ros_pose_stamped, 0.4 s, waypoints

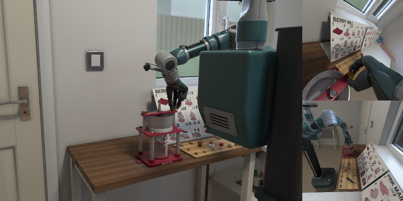R 492 -74 225, 0 1 -100, 46 -89 -1, 18, tips 15 32 124, 24 64 125, 6 65 125, -10 43 56, -22 41 51. Base. Camera -410 549 445, 86 -49 -18, -49 -87 2
pose: {position: {x: 0.4921, y: -0.0743, z: 0.2247}, orientation: {x: -0.972, y: -0.234, z: -0.003, w: 0.004}}
gripper: {position: 0.0181}
thumb: {thumb_x: 0.0146, thumb_y: 0.0317, thumb_z: 0.1241}
index: {index_x: 0.0241, index_y: 0.0643, index_z: 0.1254}
middle: {middle_x: 0.0064, middle_y: 0.0653, middle_z: 0.1250}
ring: {ring_x: -0.0100, ring_y: 0.0430, ring_z: 0.0559}
little: {little_x: -0.0219, little_y: 0.0410, little_z: 0.0511}
base: {forward: 0.0000, left: 0.0000, turn_left: 0.000}

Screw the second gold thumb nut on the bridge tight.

pose: {position: {x: 0.4928, y: -0.0737, z: 0.2243}, orientation: {x: -0.972, y: -0.235, z: -0.001, w: 0.003}}
gripper: {position: 0.0237}
thumb: {thumb_x: 0.0145, thumb_y: 0.0283, thumb_z: 0.1242}
index: {index_x: 0.0242, index_y: 0.0677, index_z: 0.1256}
middle: {middle_x: 0.0064, middle_y: 0.0687, middle_z: 0.1253}
ring: {ring_x: -0.0104, ring_y: 0.0424, ring_z: 0.0559}
little: {little_x: -0.0211, little_y: 0.0402, little_z: 0.0519}
base: {forward: 0.0003, left: 0.0008, turn_left: 0.001}
